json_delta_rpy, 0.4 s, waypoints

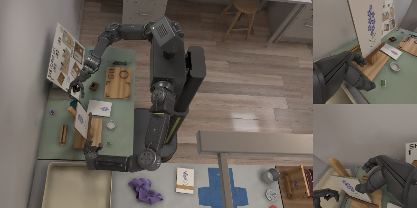R 516 140 320, -14 85 -51, 97 1 -25, 45, tips 12 10 105, 20 68 105, 5 68 106, -8 34 55, -18 33 50. L 404 363 169, -44 -44 -79, -86 46 23, 54, tips 13 -6 105, 20 -72 105, 5 -73 105, -9 -34 55, -18 -33 50. Base. Camera 286 855 1712, -13 -44 -89, -99 1 14

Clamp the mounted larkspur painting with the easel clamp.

{"right": {"position": {"x": -9.2, "y": -114.5, "z": 56.4}, "rotation": {"roll": -0.1, "pitch": 0.1, "yaw": 9.5}, "thumb": {"thumb_x": 0.1, "thumb_y": -0.2, "thumb_z": 0.0}, "index": {"index_x": -0.1, "index_y": -0.1, "index_z": -0.1}, "middle": {"middle_x": 0.0, "middle_y": 0.1, "middle_z": 0.0}, "little": {"little_x": 0.5, "little_y": 0.1, "little_z": -0.5}}, "left": {"position": {"x": -68.7, "y": -115.6, "z": 0.6}, "rotation": {"roll": -12.4, "pitch": 3.2, "yaw": -16.0}, "thumb": {"thumb_x": -0.4, "thumb_y": -0.2, "thumb_z": -0.1}, "index": {"index_x": 0.0, "index_y": -0.1, "index_z": 0.0}, "middle": {"middle_x": 0.0, "middle_y": 0.4, "middle_z": 0.0}, "ring": {"ring_x": 0.0, "ring_y": 0.0, "ring_z": 0.1}, "little": {"little_x": 0.2, "little_y": 0.0, "little_z": 0.0}}}
